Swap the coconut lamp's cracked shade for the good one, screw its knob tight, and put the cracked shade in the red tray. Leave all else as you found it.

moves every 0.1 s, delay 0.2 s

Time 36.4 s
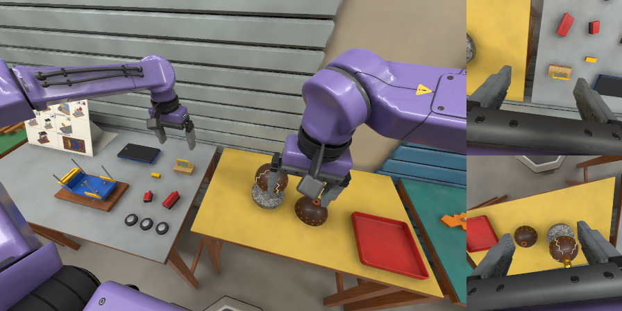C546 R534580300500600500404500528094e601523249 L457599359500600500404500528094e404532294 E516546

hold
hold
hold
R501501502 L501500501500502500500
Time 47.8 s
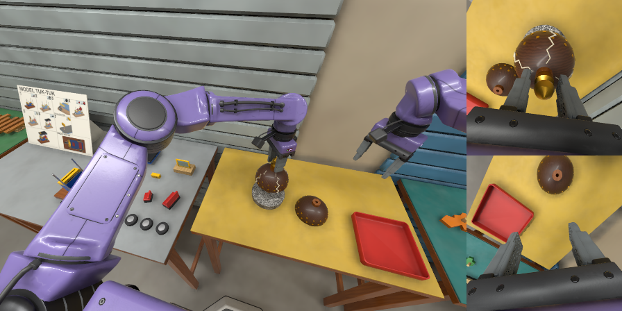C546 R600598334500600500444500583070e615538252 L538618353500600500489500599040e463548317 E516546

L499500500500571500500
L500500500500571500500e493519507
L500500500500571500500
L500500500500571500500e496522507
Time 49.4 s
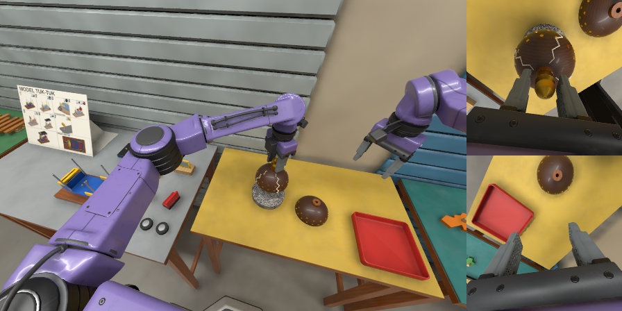C546 R600598334500600500444500583070e615538252 L538618353500600500539500408040e460570323 E516546

hold
hold
L499500500500496500500
L499500500500481500500
L499500500500462500500e500493500
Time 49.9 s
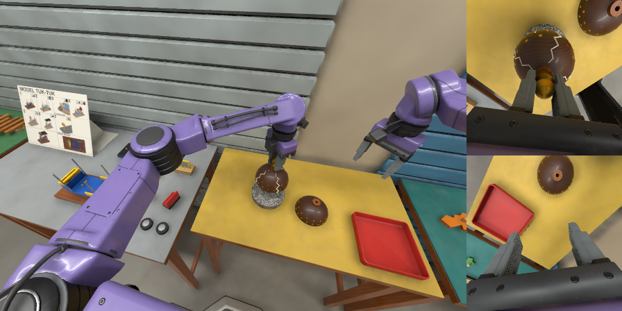C546 R600598334500600500444500583070e615538252 L538618353500600500539500408027e460570323 E516546

L499500500500445500500
L499500500500435500500
L499500500500431500500e499481497
L499500500500429500500
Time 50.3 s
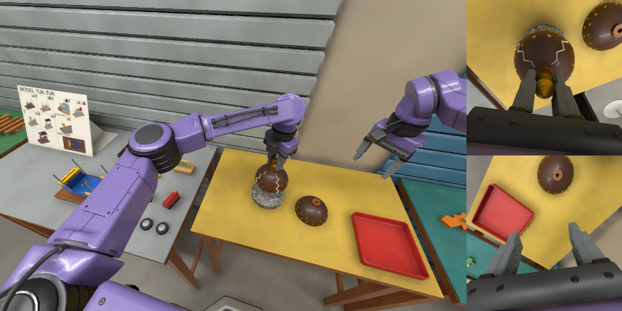C546 R600598334500600500444500583070e615538252 L538618353500600500574500433027e460566322 E516546

L499500501500428500500e501483496
L499500501500428500500
L499500501500428500500
L499500501500429500500e503482495
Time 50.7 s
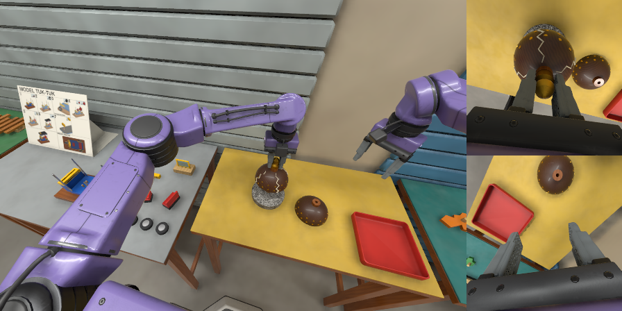C546 R600598334500600500444500583070e615538252 L538617353500600500600500509027e460560321 E516546

L499500501500429500500
L499500500500429501500
L498500500500428501500e506482492
L498500500500428501500
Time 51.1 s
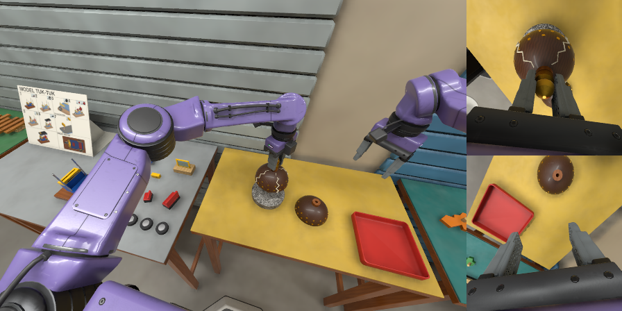C546 R600598334500600500444500583070e615538252 L538618353501600500561500579027e461553319 E516546

L498500500500428501500
L498500500500429501500e509483490
L498500500500429500500
L498500500500429500500
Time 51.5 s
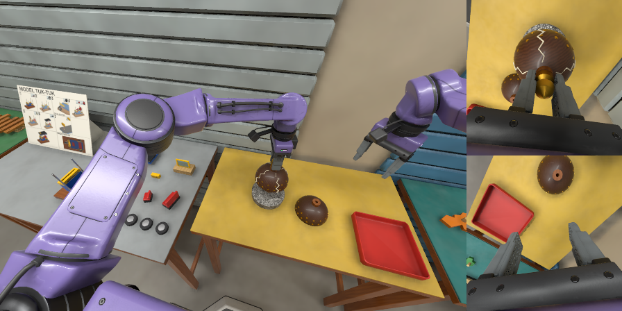C546 R600598334500600500444500583070e614538252 L538617353501600500492500600027e463548317 E516546

L498500500500428500500e511484489
L499500500500428501500
L499500500499428501500
L499500500499429500500
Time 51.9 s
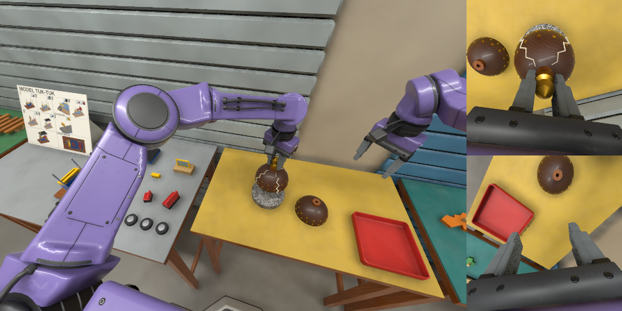C546 R600598334500600500444500583070e615538252 L538617353501600500421500562027e466543313 E516546

L499500500500429500500e513487486
L499500500500430501500
L499500500500433501500
L499500500500440501500
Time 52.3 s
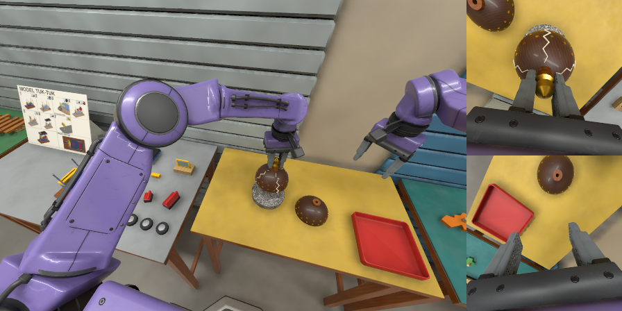C546 R600598334500600500444500583070e615538252 L538617353501600500404500473027e472537308 E516546

L499500500500458501500
hold
hold
hold
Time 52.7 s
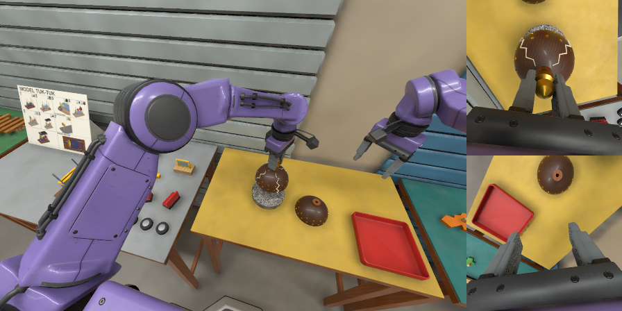C546 R600598334500600500444500583070e615538252 L538617353501600500438500421027e475535304 E516546

hold
L499500500500500500513
hold
hold
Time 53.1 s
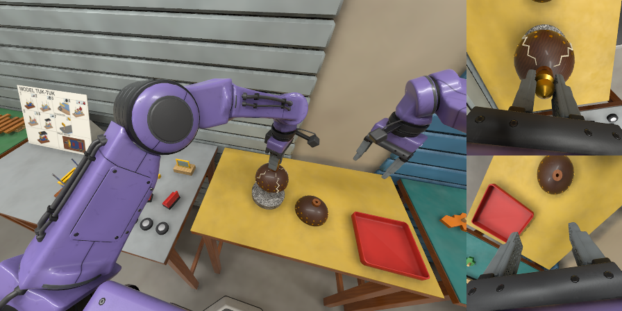C546 R600598334500600500444500583070e615538252 L538617353500600500441500419032e476535303 E516546

hold
L500500500500503500500
L500500499500519500500e494503506
L500500500500538500500
L500500500500555500500
